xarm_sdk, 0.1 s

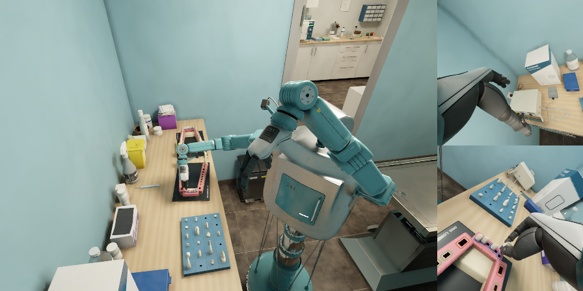R 300 -580 109, 0 0 -100, 71 71 0, 1, tips 15 35 125, 16 58 126, 7 44 68. L 485 -5 693, 8 0 -100, -100 0 -8, 96, tips 15 12 123, 21 -106 124, 4 -106 125. Base. Camera 873 234 1108, -59 -56 -58, -69 73 -1
right.set_servo_cartesian([300.2, -579.6, 109.3, 179.8, -0.1, 134.9])
right.set_gripper_position(6)
right.move_thumb(15.4, 35.0, 124.6)
right.move_index(16.1, 57.6, 126.2)
right.move_middle(6.6, 43.8, 67.7)
left.set_servo_cartesian([484.5, -5.0, 693.2, -175.6, -0.2, -89.9])
left.set_gripper_position(850)
left.move_thumb(15.2, 12.0, 123.1)
left.move_index(21.2, -105.7, 124.2)
left.move_middle(4.1, -106.2, 125.3)
base.move(0.0, 0.0, 0.0)

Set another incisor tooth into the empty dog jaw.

right.set_servo_cartesian([297.9, -582.2, 100.6, 180.2, 0.0, 135.0])
right.set_gripper_position(2)
right.move_thumb(16.0, 40.3, 123.1)
right.move_index(16.6, 51.5, 123.9)
right.move_middle(6.5, 43.7, 68.4)
left.set_servo_cartesian([484.8, -4.8, 693.1, -175.6, -0.1, -89.9])
base.move(-0.2, 0.0, 0.0)
